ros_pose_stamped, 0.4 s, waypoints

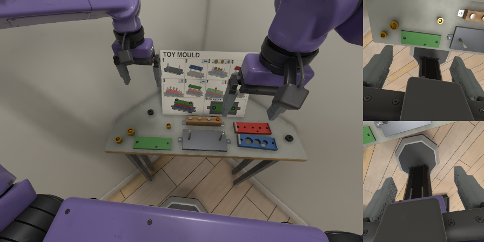R 337 -123 1167, 0 0 -100, 0 -100 0, 94. L 472 170 1116, 0 0 -100, 0 -100 0, 94. Base. Camera 121 8 1422, 56 6 -83, 11 -99 0
right_pose: {position: {x: 0.3372, y: -0.1232, z: 1.1672}, orientation: {x: -1.000, y: 0.000, z: 0.000, w: 0.000}}
right_gripper: {position: 0.0940}
left_pose: {position: {x: 0.4716, y: 0.1696, z: 1.1160}, orientation: {x: 1.000, y: 0.000, z: 0.000, w: 0.000}}
left_gripper: {position: 0.0940}
base: {forward: 0.0000, left: 0.0000, turn_left: 0.000}

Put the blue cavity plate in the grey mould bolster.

right_pose: {position: {x: 0.3523, y: -0.1511, z: 1.1289}, orientation: {x: -0.993, y: 0.115, z: -0.001, w: 0.000}}
left_pose: {position: {x: 0.4627, y: 0.1913, z: 1.0736}, orientation: {x: 0.989, y: -0.151, z: 0.000, w: 0.000}}
base: {forward: -0.0001, left: 0.0000, turn_left: 0.000}
